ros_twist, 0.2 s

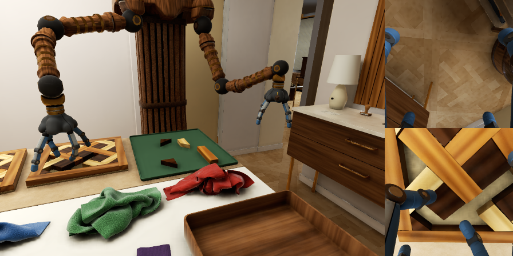R 591 -661 65, 0 0 -100, 74 67 0, 62, tips 0 -41 179, 122 0 174, 0 40 179, -122 0 174. L 679 391 118, 0 0 -100, 0 -100 0, 195, tips 0 110 179, 110 0 179, 0 -110 179, -110 0 179. Base. Camera 1557 -540 466, -85 41 -32, 43 90 1

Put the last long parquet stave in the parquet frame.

right_twist: {linear: {x: 0.037, y: 0.138, z: 0.024}, angular: {x: 0.00, y: 0.00, z: 0.16}}
right_gripper: {position: 0.063}
right_thumb: {thumb_x: 0.000, thumb_y: 0.000, thumb_z: 0.000}
right_index: {index_x: 0.042, index_y: 0.000, index_z: -0.029}
right_middle: {middle_x: 0.000, middle_y: 0.000, middle_z: 0.000}
right_ring: {ring_x: -0.028, ring_y: 0.000, ring_z: -0.024}
left_twist: {linear: {x: 0.000, y: 0.000, z: 0.000}, angular: {x: 0.00, y: 0.00, z: 0.00}}
left_gripper: {position: 0.195}
left_thumb: {thumb_x: 0.000, thumb_y: 0.000, thumb_z: 0.000}
left_index: {index_x: 0.000, index_y: 0.000, index_z: 0.000}
left_middle: {middle_x: 0.000, middle_y: 0.000, middle_z: 0.000}
left_ring: {ring_x: 0.000, ring_y: 0.000, ring_z: 0.000}
cmd_vel: {linear: {x: 0.000, y: 0.000}, angular: {z: 0.00}}
